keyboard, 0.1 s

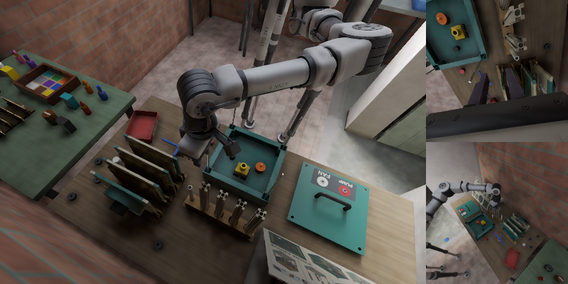R -16 476 264, 0 100 1, -45 1 -89, 32. Base. Camera 748, 3 84 54, 100 -3 0

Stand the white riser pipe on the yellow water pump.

> a9 f14 s11
